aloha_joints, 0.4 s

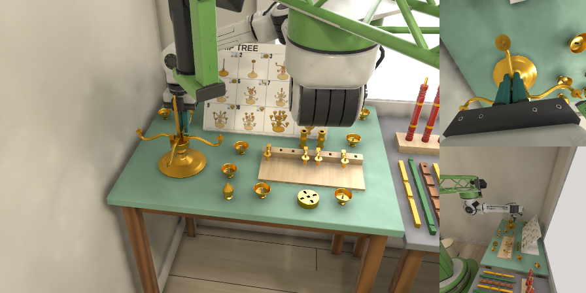R joints 34 92 -111 81 -81 70 84, 846 71 103, -4 3 -100, -63 -78 0, 9. Torso joints 417. Base. Camera -120 425 765, 73 -36 -59, -47 -88 -4
[0.589, 1.600, -1.938, 1.409, -1.422, 1.223, 1.462, 0.09, 0.417, 0.000, 0.000, 0.000]

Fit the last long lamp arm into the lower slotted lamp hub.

[0.592, 1.602, -1.938, 1.413, -1.422, 1.224, 1.462, 0.25, 0.417, 0.000, 0.000, 0.000]
